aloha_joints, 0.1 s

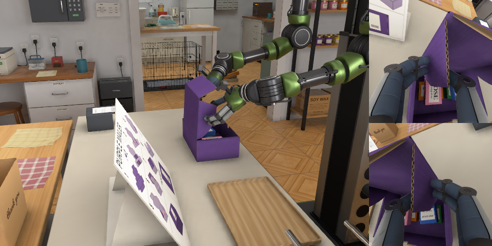R joints 1 -6 85 77 -55 38, 568 -104 155, 75 23 -62, 7 -96 -28, 0, tips 0 -8 142, 12 8 143, -12 10 144. L joints -1 -7 86 77 -53 38, 568 96 156, 76 -22 -62, -6 -96 27, 0, tips 0 7 142, 12 -9 143, -12 -10 145. Torso joints 772. Base. Camera 876 1119 545, -20 -91 -36, -98 22 -1
[-0.022, -0.116, 1.494, 1.339, -0.923, 0.667, 0.00, 0.000, 0.007, 0.142, 0.012, -0.009, 0.143, -0.012, -0.010, 0.145, 0.010, -0.112, 1.488, 1.342, -0.965, 0.655, 0.00, 0.000, -0.008, 0.142, 0.012, 0.008, 0.143, -0.012, 0.010, 0.144, 0.772, 0.000, 0.000, 0.000]

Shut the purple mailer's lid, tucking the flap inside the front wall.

[-0.019, -0.121, 1.469, 1.394, -0.928, 0.573, 0.00, 0.000, -0.006, 0.135, 0.012, 0.005, 0.137, -0.012, -0.001, 0.141, 0.006, -0.120, 1.463, 1.405, -0.956, 0.561, 0.00, 0.000, 0.004, 0.135, 0.012, -0.006, 0.137, -0.012, 0.002, 0.142, 0.771, 0.000, 0.000, 0.000]
